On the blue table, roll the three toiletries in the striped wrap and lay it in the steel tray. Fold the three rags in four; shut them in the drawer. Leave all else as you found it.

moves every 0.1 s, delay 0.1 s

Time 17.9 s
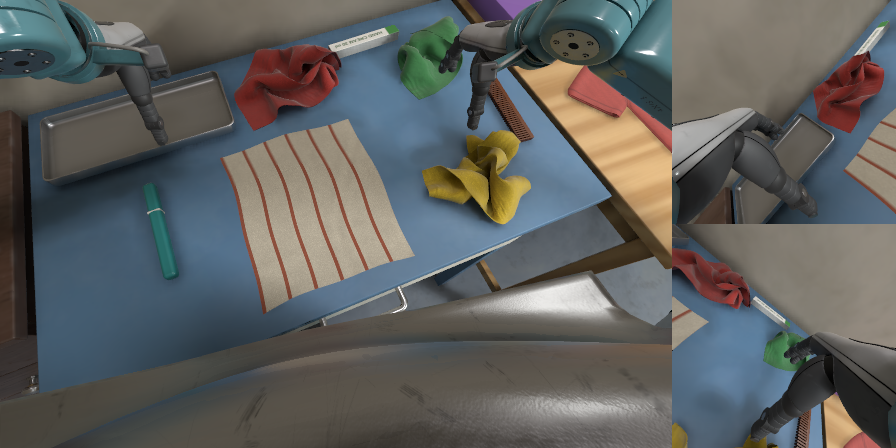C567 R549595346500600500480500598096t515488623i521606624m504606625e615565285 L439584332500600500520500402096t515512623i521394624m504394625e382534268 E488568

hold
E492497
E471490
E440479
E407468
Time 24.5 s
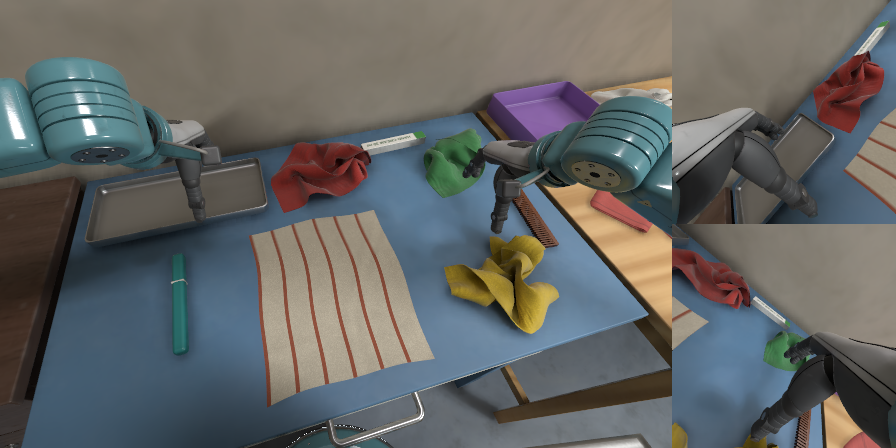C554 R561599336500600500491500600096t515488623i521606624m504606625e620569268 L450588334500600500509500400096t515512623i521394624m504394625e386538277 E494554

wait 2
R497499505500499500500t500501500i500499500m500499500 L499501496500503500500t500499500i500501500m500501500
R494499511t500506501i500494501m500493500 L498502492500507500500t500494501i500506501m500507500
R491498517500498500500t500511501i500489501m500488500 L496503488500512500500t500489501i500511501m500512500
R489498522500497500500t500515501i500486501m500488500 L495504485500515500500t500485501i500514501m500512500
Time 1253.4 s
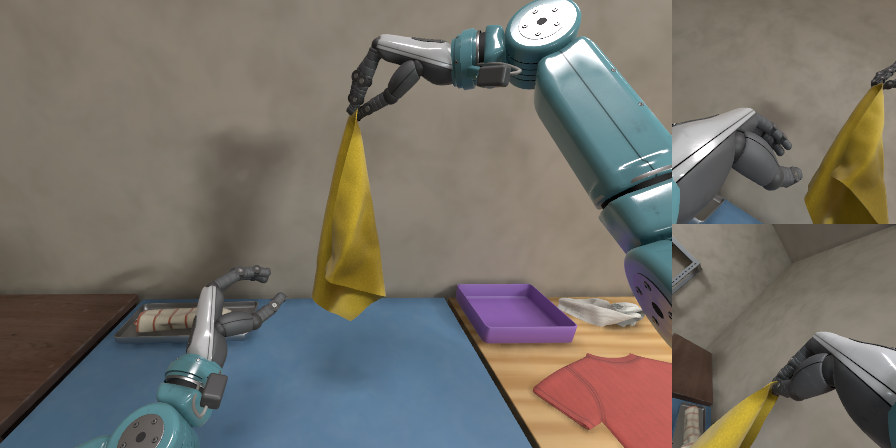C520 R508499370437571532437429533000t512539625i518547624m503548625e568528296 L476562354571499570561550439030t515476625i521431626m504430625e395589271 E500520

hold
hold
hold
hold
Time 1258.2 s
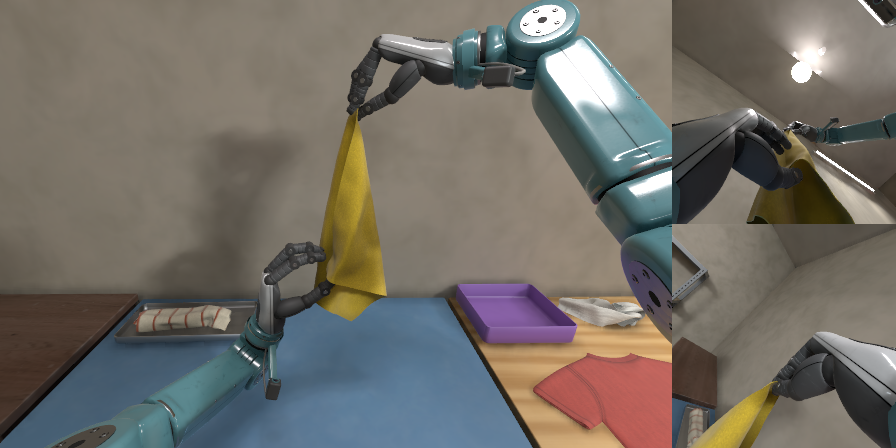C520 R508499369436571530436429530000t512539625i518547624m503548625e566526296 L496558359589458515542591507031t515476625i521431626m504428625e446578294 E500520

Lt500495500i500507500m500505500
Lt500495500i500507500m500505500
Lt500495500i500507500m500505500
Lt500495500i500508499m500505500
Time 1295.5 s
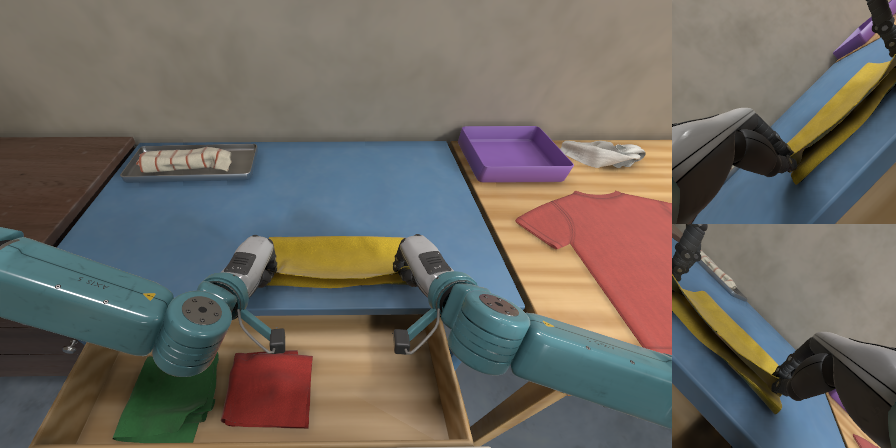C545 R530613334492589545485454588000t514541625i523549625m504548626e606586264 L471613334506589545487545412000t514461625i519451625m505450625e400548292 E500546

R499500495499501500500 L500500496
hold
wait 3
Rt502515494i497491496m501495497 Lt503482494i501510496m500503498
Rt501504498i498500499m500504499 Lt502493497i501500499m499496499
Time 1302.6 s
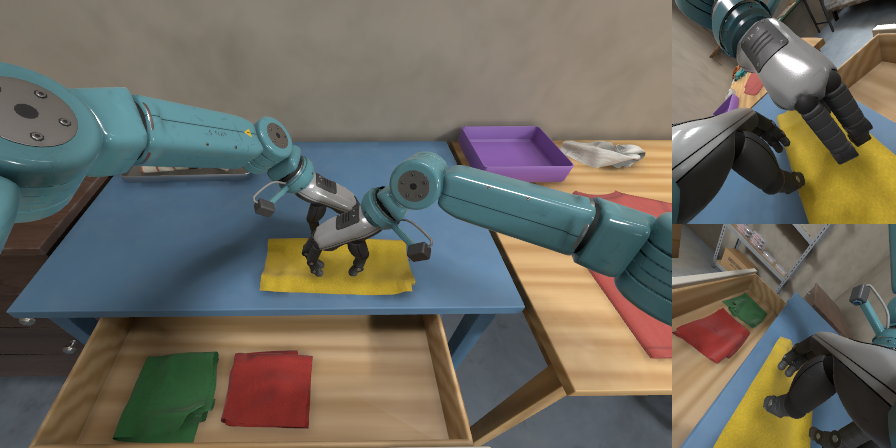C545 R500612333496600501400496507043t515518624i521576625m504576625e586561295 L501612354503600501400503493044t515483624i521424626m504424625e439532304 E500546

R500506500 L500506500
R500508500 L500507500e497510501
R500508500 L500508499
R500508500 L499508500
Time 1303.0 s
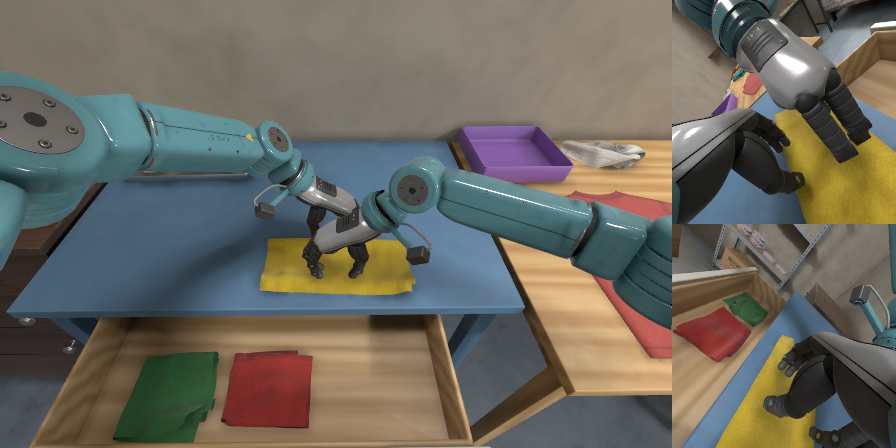C545 R500614333496600500400496507043t515518624i521576625m504576625e585562294 L501614354503600501400503494044t515483624i521424626m504424625e439535304 E500546

R500508500 L500508500500500499500
R500508500 L501508500e498511500
R500506500 L500507500e498510500
R500504500 L500505500e499508500
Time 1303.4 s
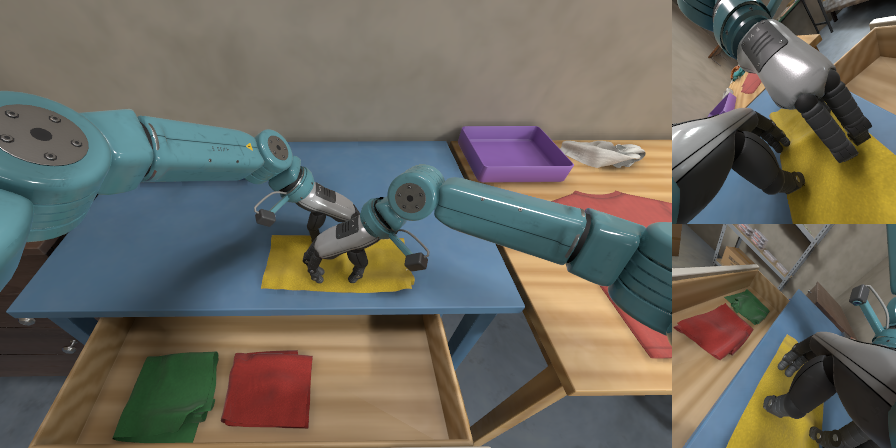C545 R500618333496600500400496507043t515518624i521576625m504576625e585564294 L500618354504600501400504494044t515483624i521424626m504424625e438538304 E500546

R501503500
L499503500
hold
hold
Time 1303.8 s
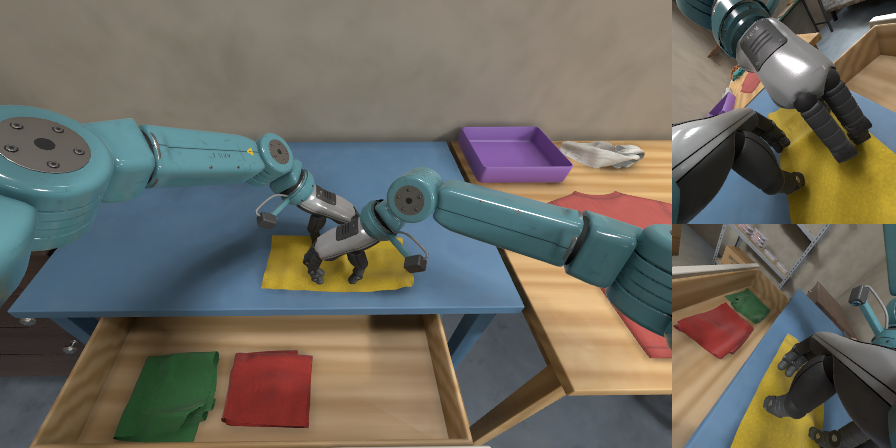C545 R501619333497600501400497507043t515518624i521576625m504576625e585564294 L500619354504600501400504494043t515483624i521424626m504424625e437540304 E500546

hold
R500503501t500505500i500496500m500495500 L500503500t500495500i500506500m500504500
hold
R500504500i500496500m500495500 Li500506500m500504500
Rt500504500i500496500m500495500 Lt500496500i500506500m500504500
R500504500t500504500i500496500m500495500 Lt500496500i500506500m500504500
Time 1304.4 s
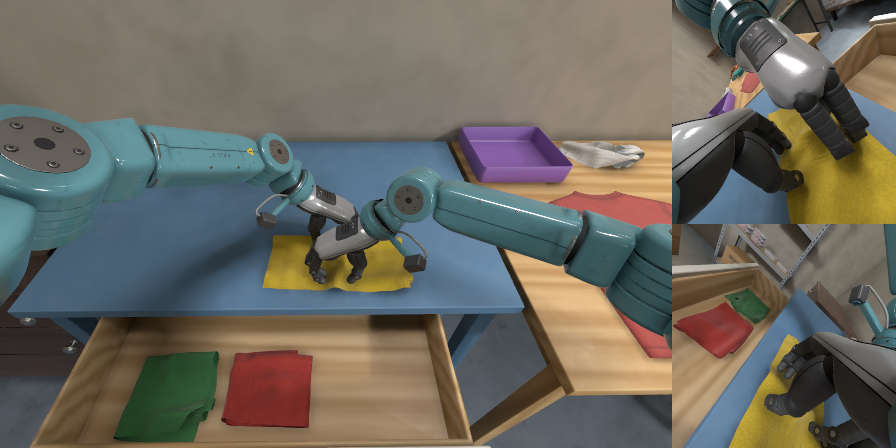C545 R500619334497600501400497507036t515520624i521572625m504571625e585565294 L500619354503600501400503494035t515480624i521430626m504428625e437540304 E500546

Ri500496500m500495500 Lt500496500i500506500m500504500
Rt501504500i500496500m500494500 Lt501495500i500506500m500504500
Rt501505500i500496500m500494500 Lt501495500i500506500m500504500
Ri500496500m500494500 Lt501495500i500506500m500504500
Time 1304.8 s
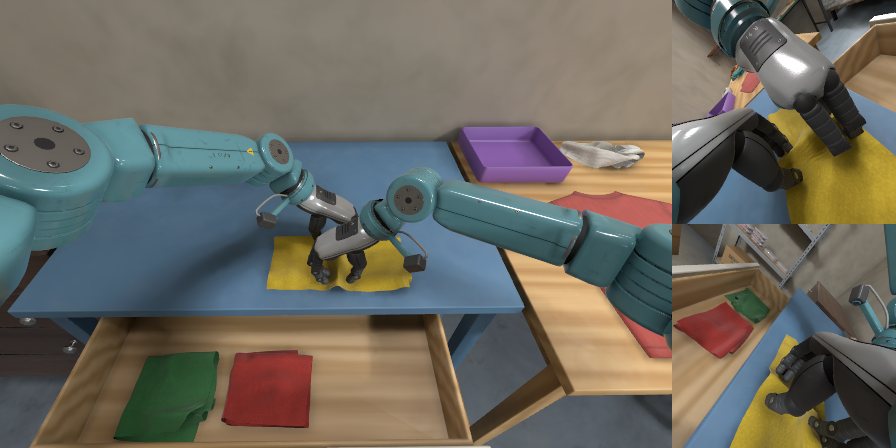C545 R501619334497600501400497507028t515522624i521566625m504564626e585564294 L500619354503600501400504494026t515477624i521438626m504433625e437540304 E500546

Rt500505500i500496500m500494499 Lt500495500i500507499m500504500
Rt500505500i500496500m500494499 Lt500494500i500507499m500504500
Rt500506500i500496500m500494500 Lt500494500i500506500m500504500
Rt500506500i500496500m500495500 Lt500494500i500505500m500504500
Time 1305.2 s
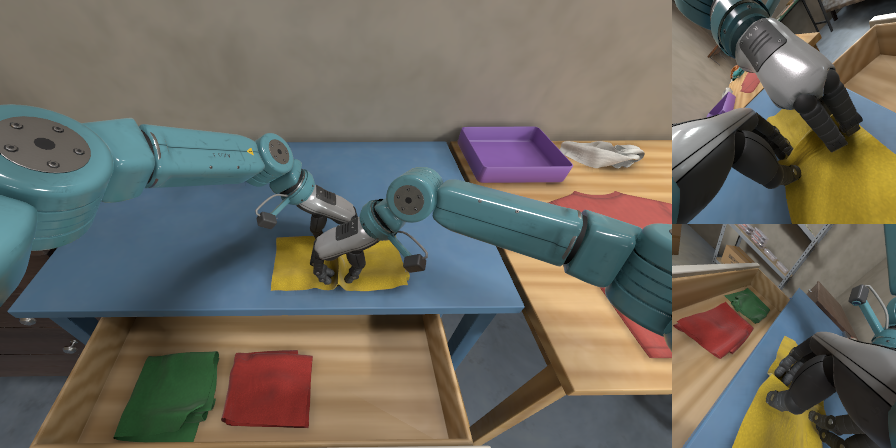C545 R500619334497600501400497507019t515525625i521561625m504557625e585564294 L500619354504600501400504494015t515472625i521446625m504438625e437540304 E500546

R500504500t501506500i500496500m500495500 Lt500494499i500506499m500505500
Rt501507500i500495500m500494500 Lt501493499i500506498m500505500
Rt501507499i500495500m500494499 Lt501497499m500505500
Rt500508499i500495500m500493499 Lm500505500
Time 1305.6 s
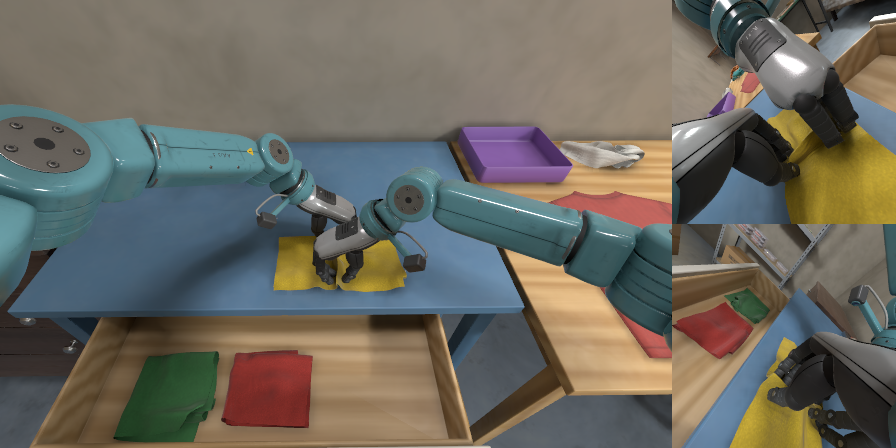C545 R500618334497600501400497507009t515530625i521556625m504553626e585564294 L501619354504600501400504494008t515470625i521450625m504444625e437540304 E500546

Rt500507500i500495500m501498499 Lm500505500
Rt500502500i500494500 Lm500505500
Ri500494499 L500504500t500498500m500506500
Rt501507498i499496498m500496498 Lt500496499i500499500m500501499
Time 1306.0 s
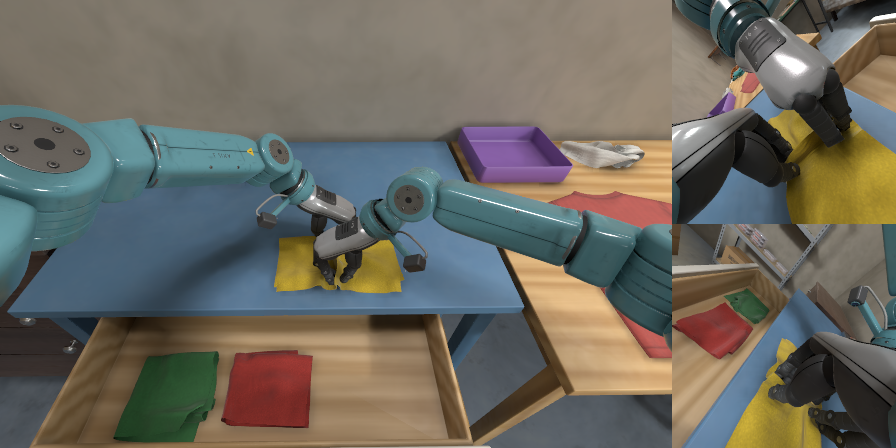C545 R500618334496600501400496507005t515532625i522552626m504552626e585565294 L501619354504600501400504494005t515470624i521451625m504449626e437540304 E500546

Rt501513497i499494498m500494498 Lt501489498i499503499m500502498
Rt502519495i499492496m500492497 L499503500t501484496i499507498m500504498
Rt502520494i499491496 Lt501483495i499509497m501505498
Rm501492496 Li499509496
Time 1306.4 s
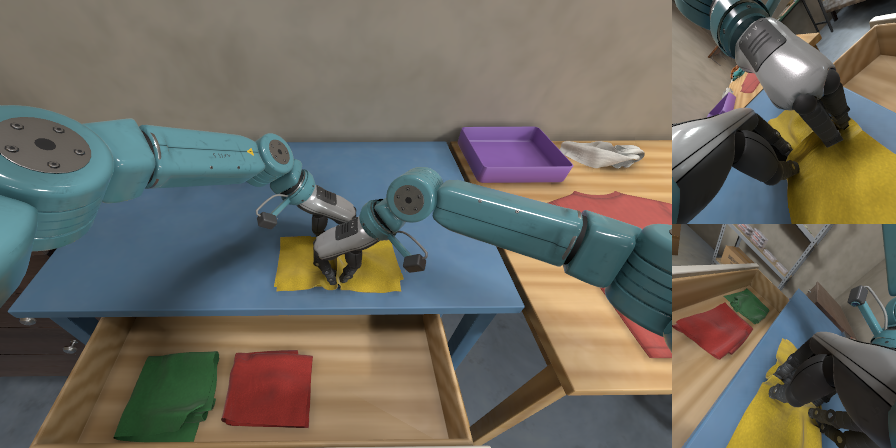C545 R500618334496600501400496507002t514533625i522551626m504551626e585565294 L501619354504600501400504494001t515467624i521451625m504450625e438540304 E500546

Rt502519494 L499504500t501484495i499509496m501505498
R500505500
hold
L500504500
hold
R499505500
hold
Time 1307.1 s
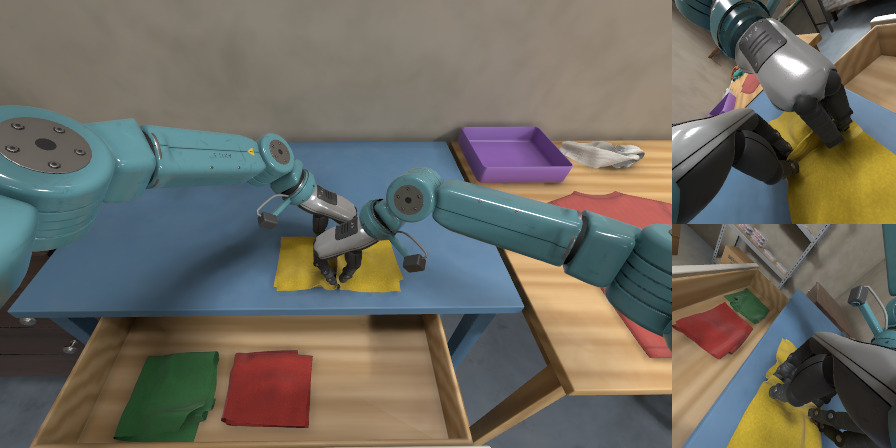C545 R500618334496600501400496507002t514533625i521551625m504551626e584565294 L501618354504600501400504494000t516466624i521451625m505451625e438541304 E500546

L500504500
R500504499
hold
R499505500 L500504500
hold
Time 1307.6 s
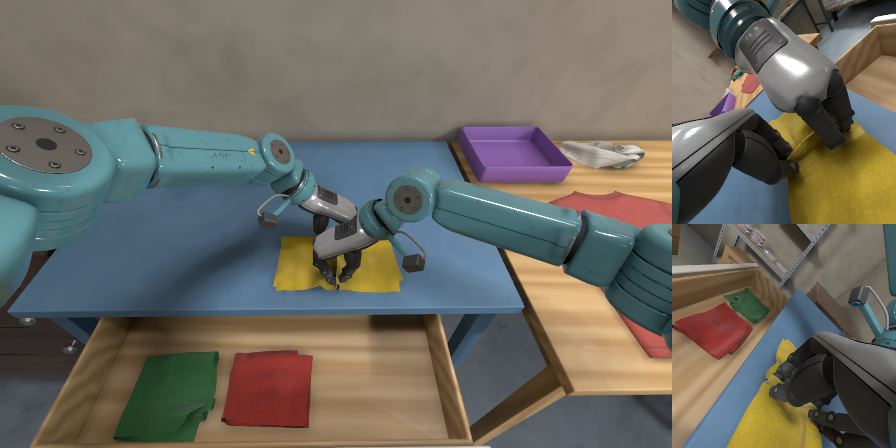C545 R500618334496600501400496507002t514533625i521550625m504551626e584565294 L501618354504600501400504494000t516466624i521451625m505451625e438540304 E500546

L500503500
R499504499 L500504500
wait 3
R500505500 L500503500
hold
L500504500
hold
hold
R500502500 L499502500
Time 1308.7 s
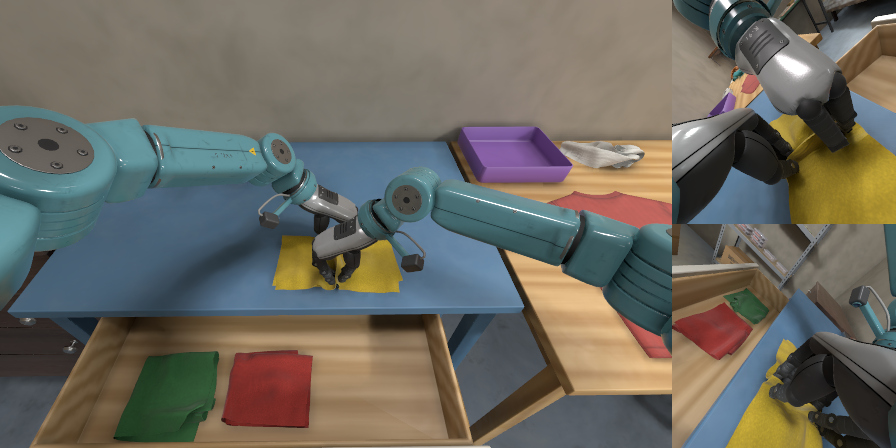C545 R500618334496600501400496507002t514533625i521550625m504551626e584565294 L502618354504600501400504494000t516466624i521451625m505451625e438541304 E500546

R500500499 L499499500
R500496499 L499495500e496499501
R500492499 L499492500e496497501
R500490500 L500489500499500500500e496496499
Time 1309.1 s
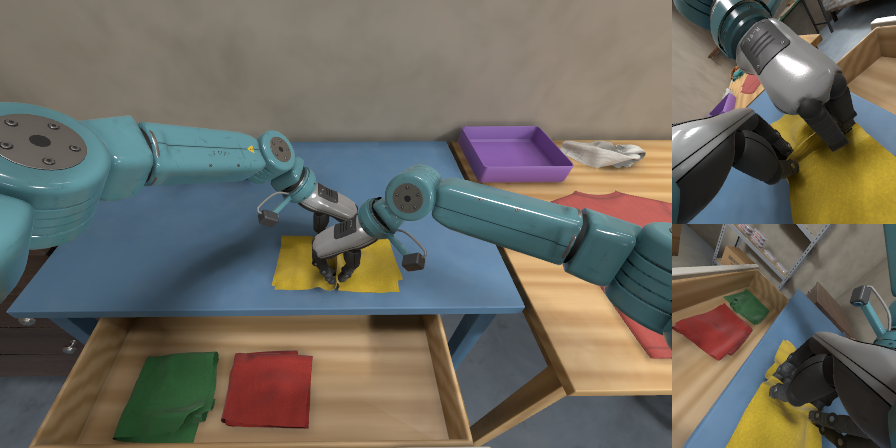C545 R500617333496600501400496507001t514534625i521550625m504551626e584564294 L501617354504600501400504494000t516466624i521451625m505451625e437540304 E500546

R500490500 L500489500e497496500
R500490500 L500490500e497496500
R500489500499500500500 L500490500e497496500
R500489500 L500489500e496496499
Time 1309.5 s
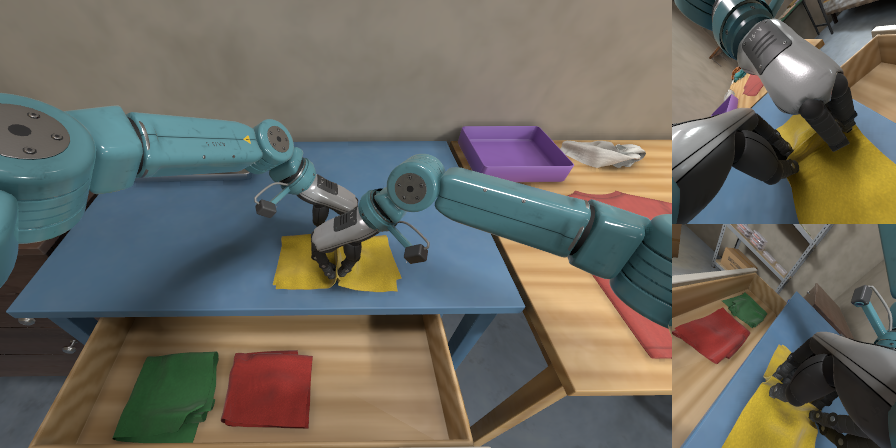C545 R500612333496600500400496507001t514534625i521550625m504551626e585562295 L501612354504600500400504494000t516466624i521451625m505451625e436538304 E500546

R500490499 L499490500e496496500
R500490499 L499490500e496496500
R501490500 L500490500e497496500
R500491501 L500491500e498496500
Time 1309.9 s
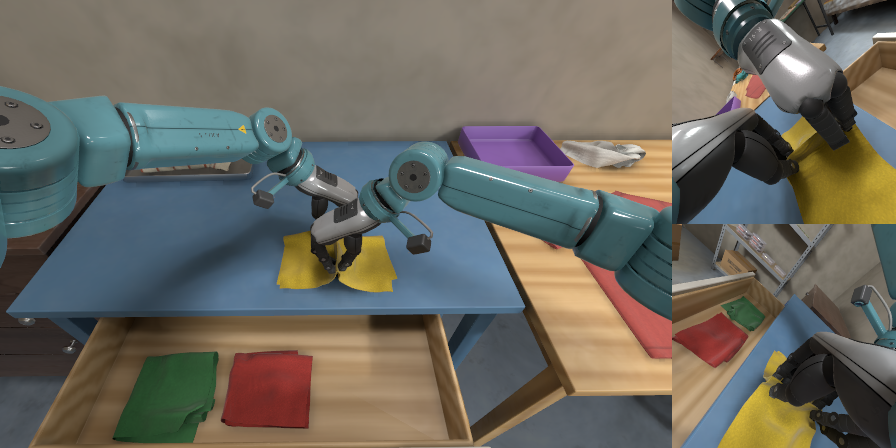C545 R500608333496600500400496507001t514534625i521550625m504551626e585560295 L501608354504600500400504494000t516466624i521451625m505451625e434536303 E500546

R500494500 L500494500e499498500
hold
hold
hold
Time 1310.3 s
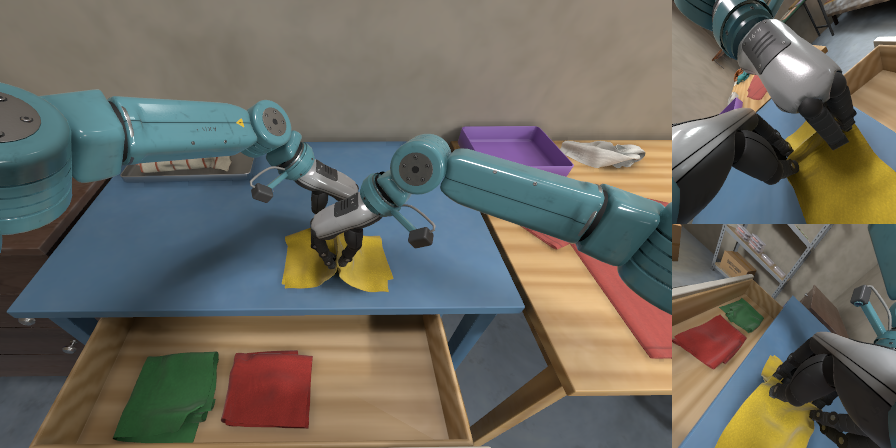C545 R500606333496600500400496507001t514534625i521550625m504551626e586558296 L501606354504600500400504494000t516466624i521451625m505451625e433535303 E500546

hold
L500500500
hold
R500497500 L500497500
R500493499 L500493500500500501500
R500488499 L500488499
R500485499 L500486498
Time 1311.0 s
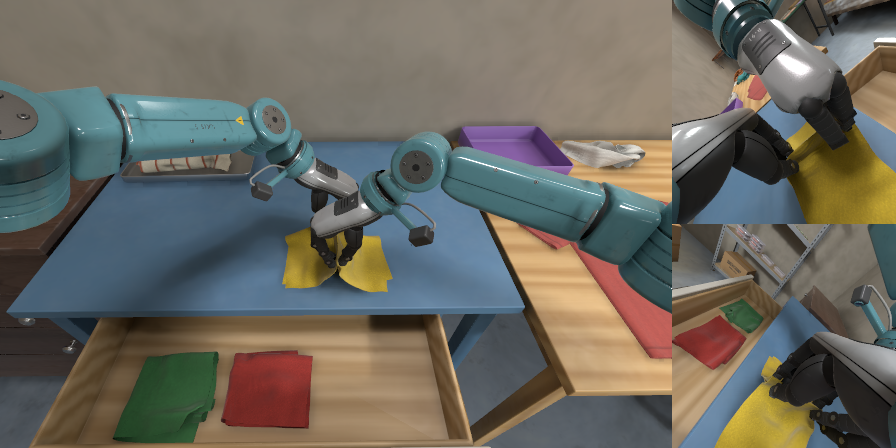C545 R500604333496600500400496507001t514534625i521550625m504551626e586558296 L501604354503600500400503494000t516466624i521451625m505451625e433534303 E500546

R500484499 L500484499
R500484499 L500484499
R500483499 L501484499
R500483499 L501484499
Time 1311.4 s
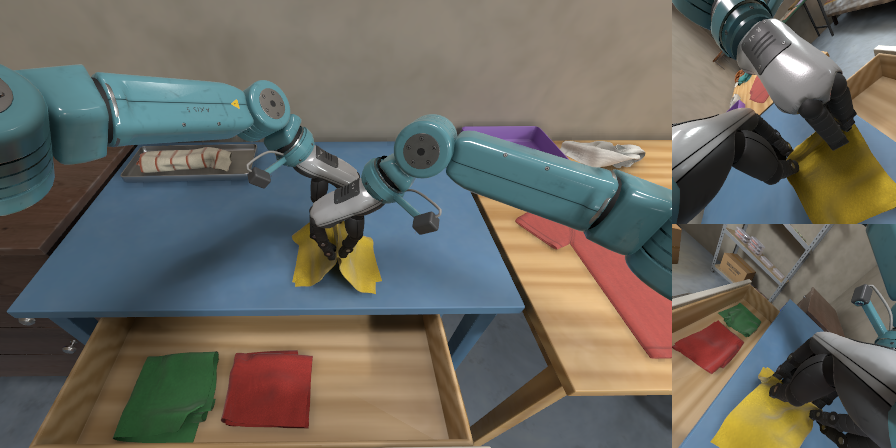C545 R500598333496600500400496507001t514534625i521550625m504551626e586555296 L501598353503600500400503494000t516466624i521451625m505451625e432529303 E500546

R500484498 L500484499
R500484498500500499500 L500484498
R500484497 L500484496
R500485495 L500484496501500500500
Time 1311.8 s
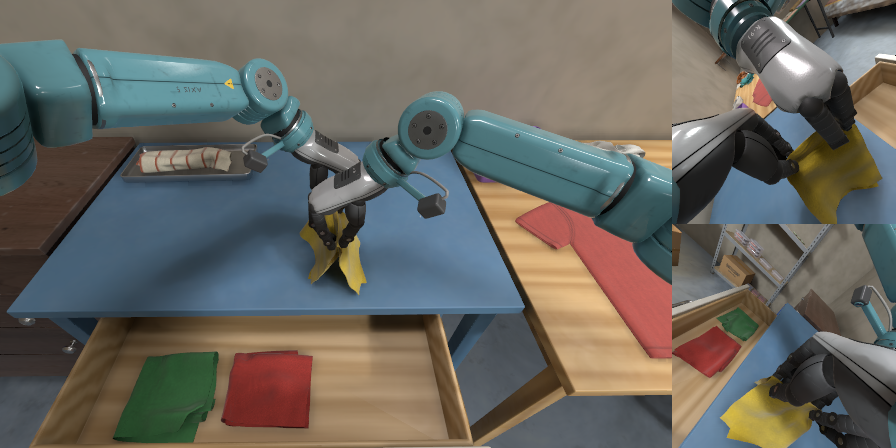C545 R500591332497600500400497508001t514534625i521550625m504551626e586552297 L501591353503600500400503494000t516466624i521451625m505451625e431525302 E500546

R500485495 L500485495
R500484495e502489501 L500485495
R500485495 L500484495
R500485495 L500485495
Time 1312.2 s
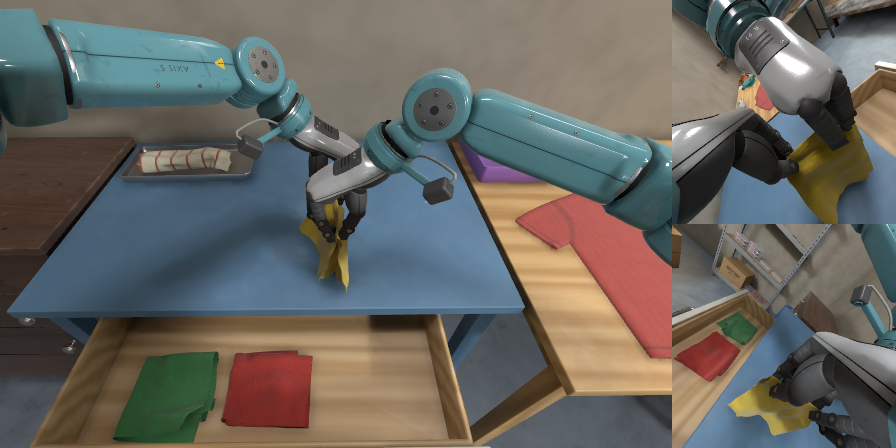C545 R500584330497600500400497507001t514534625i521550625m504551626e587548297 L501584351503600501400503494000t516466624i521451625m505451625e429520301 E500546

R500488496 L500488496
R500491498 L500491498
R500495499 L500495499
hold
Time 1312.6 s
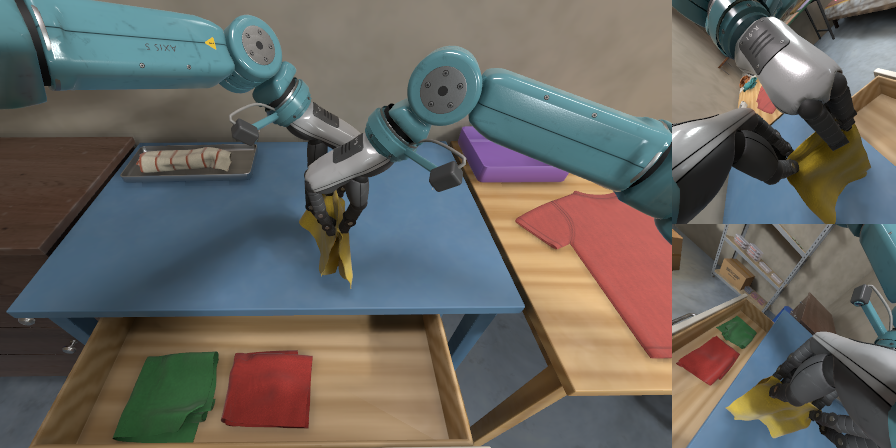C545 R500579328497600500400497507001t514534625i521550625m504551626e588545297 L501579349503600501400503494000t516466624i521451625m505451625e428516299 E500546

hold
hold
hold
hold
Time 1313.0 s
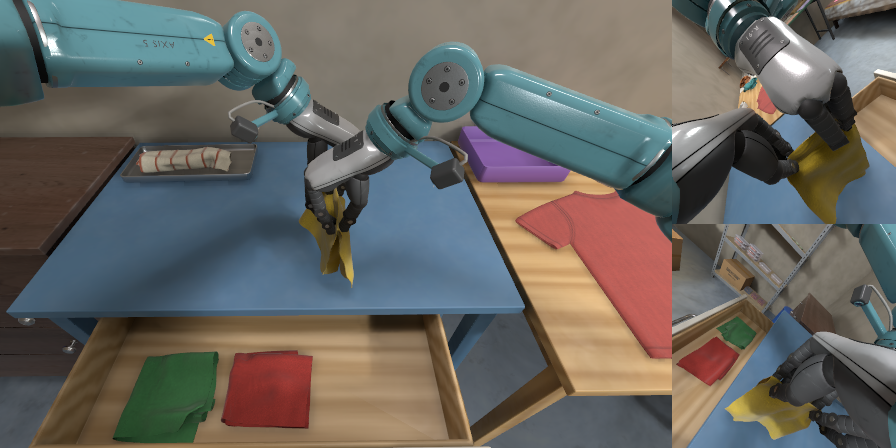C545 R500578328497600500400497507001t514534625i521550625m504551626e588545297 L501578349503600501400503494000t516466624i521451625m505451625e428516299 E500546

hold
hold
hold
hold
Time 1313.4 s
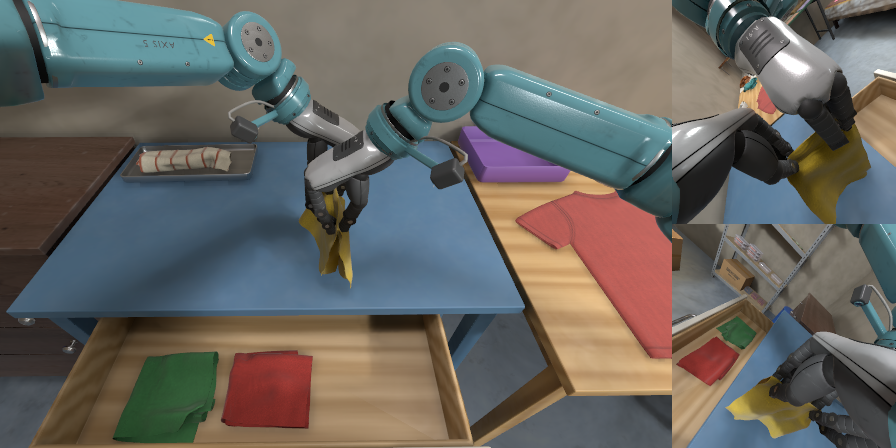C545 R500578328497600500400497507001t514534625i521550625m504551626e588545297 L501578349503600501400503494000t516466624i521451625m505451625e428516299 E500546

hold
hold
hold
hold
